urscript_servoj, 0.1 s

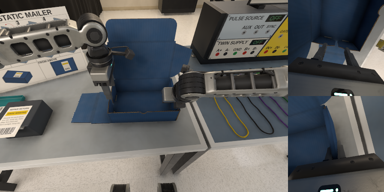R joints 78 41 -100 120 44 -76 87, 439 -125 23, 47 1 -88, 2 -100 0, 10. L joints 86 35 -87 103 87 -91 -22, 433 118 100, 0 0 -100, -100 -1 0, 56. Torso joints 385. Base. Head -1 50. Camera 117 -1 434, 65 -1 -76, -2 -100 0
servoj([1.3669, 0.7188, -1.7514, 2.0997, 0.7763, -1.3233, 1.5154]) # right
rq_move(232) # right
servoj([1.5020, 0.6102, -1.5180, 1.7908, 1.5173, -1.5938, -0.3848]) # left
rq_move(124) # left
set_torso([0.385])
set_base([0.000, 0.000, 0.0000])
set_head([-0.0173, 0.8689])

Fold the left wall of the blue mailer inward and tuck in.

servoj([1.3550, 0.7155, -1.7615, 2.0977, 0.7426, -1.3165, 1.5293]) # right
rq_move(234) # right
servoj([1.5099, 0.6861, -1.4977, 1.8168, 1.5319, -1.6138, -0.2519]) # left
rq_move(217) # left
set_base([0.000, 0.000, -0.0003])
set_head([-0.0183, 0.8681])
